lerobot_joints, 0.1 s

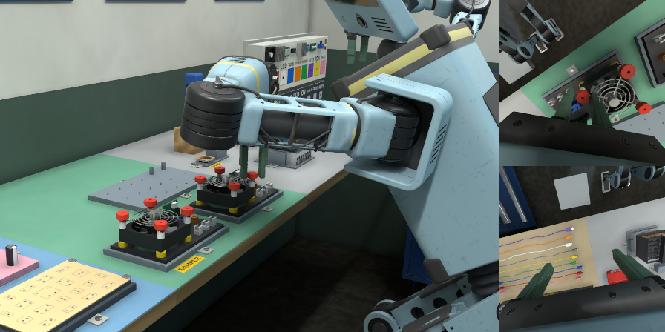R joints 45 126 3 102 128 -96 12, 376 -480 273, 0 0 -100, 0 100 0, 110. L joints 133 52 -88 133 -80 93 -143, 380 194 80, 0 0 -100, 72 70 0, 30. Torso joints 296. Base. Camera -186 1335 470, 43 -86 -28, -89 -46 4
{"right_j1.pos": 45.0, "right_j2.pos": 126.0, "right_j3.pos": 3.4, "right_j4.pos": 102.4, "right_j5.pos": 128.1, "right_j6.pos": -96.1, "right_j7.pos": 12.0, "right_grip.pos": 100, "left_j1.pos": 133.0, "left_j2.pos": 51.6, "left_j3.pos": -87.6, "left_j4.pos": 133.4, "left_j5.pos": -79.6, "left_j6.pos": 92.8, "left_j7.pos": -143.4, "left_grip.pos": 27, "t1.pos": 296.1, "forward.pos": 0.0, "left.pos": 0.0, "turn_left.pos": 0.0}

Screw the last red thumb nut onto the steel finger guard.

{"right_j1.pos": 45.1, "right_j2.pos": 126.0, "right_j3.pos": 3.4, "right_j4.pos": 102.3, "right_j5.pos": 128.2, "right_j6.pos": -96.2, "right_j7.pos": 12.0, "right_grip.pos": 100, "left_j1.pos": 135.3, "left_j2.pos": 51.5, "left_j3.pos": -90.1, "left_j4.pos": 133.4, "left_j5.pos": -79.0, "left_j6.pos": 91.4, "left_j7.pos": -113.1, "left_grip.pos": 27, "t1.pos": 295.4, "forward.pos": 0.0, "left.pos": 0.1, "turn_left.pos": 0.0}
